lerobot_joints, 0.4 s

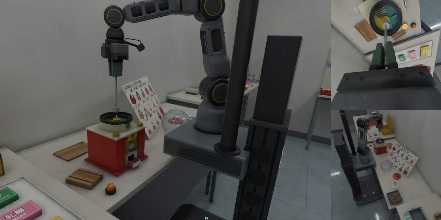R joints -43 6 100 0 74 -30, 352 275 360, 0 -1 -100, -96 28 0, 7. Torso joints 475. Base. Camera -221 855 464, 50 -82 -29, -85 -53 5
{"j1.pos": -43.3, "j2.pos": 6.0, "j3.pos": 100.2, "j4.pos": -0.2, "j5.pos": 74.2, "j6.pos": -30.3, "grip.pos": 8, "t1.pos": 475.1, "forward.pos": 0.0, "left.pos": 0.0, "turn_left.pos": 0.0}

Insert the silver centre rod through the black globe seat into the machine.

{"j1.pos": -43.3, "j2.pos": 6.4, "j3.pos": 102.1, "j4.pos": -0.2, "j5.pos": 71.8, "j6.pos": -30.0, "grip.pos": 0, "t1.pos": 475.2, "forward.pos": -0.1, "left.pos": 0.0, "turn_left.pos": 0.0}
